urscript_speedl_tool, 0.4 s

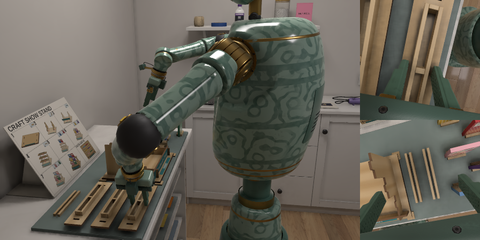R -146 396 1494, -34 94 6, 18 0 98, 110. L -143 588 962, 5 95 30, 98 0 -18, 35. Base. Camera 636, -1 31 95, 100 2 0

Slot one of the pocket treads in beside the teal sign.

speedl(in_tool([0.000, 0.000, 0.000, 0.00, 0.00, 0.00]), a=5) # right
rq_move(1) # right
speedl(in_tool([0.011, 0.000, -0.032, 0.00, 0.00, 0.00]), a=5) # left
rq_move(255) # left
set_base([0.000, 0.000, 0.000])
